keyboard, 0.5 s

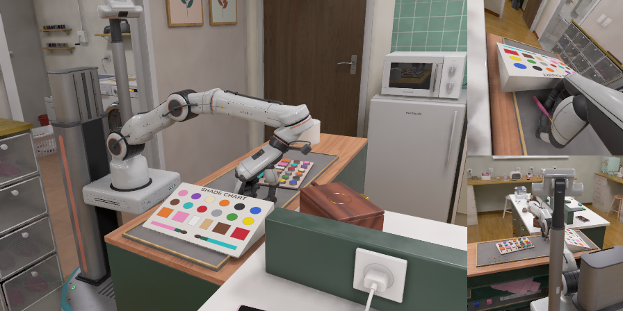R 49 529 1041, 0 100 0, -97 0 -22, 7, tips 24 46 155, 25 87 157, 9 62 105, -14 57 94, -30 55 84. Base. Camera 535, -1 33 95, 100 4 0

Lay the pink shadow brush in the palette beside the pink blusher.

> a1 f2 x7 thumb 0 2 0 index 0 -5 0
